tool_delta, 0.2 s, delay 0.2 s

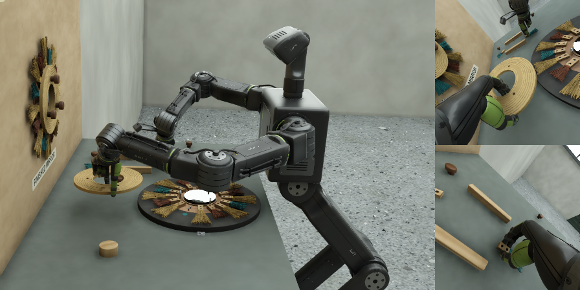R -178 721 1938, -1 100 0, -14 0 99, 11, tips 15 34 124, 23 60 125, 7 59 125, -10 40 63, -21 39 56. L -274 633 1486, -1 100 7, 31 7 -95, 50, tips 15 -14 124, 23 -79 125, 6 -79 125, -10 -43 56, -22 -42 51. Base. Camera 1580, 2 31 95, 100 -6 0

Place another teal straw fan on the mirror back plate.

R498487445500500483489t502516495i499492498m499493497r500500496l500501497 L500500499500500500485t502470493i500515498m499516496r500500500l500500500
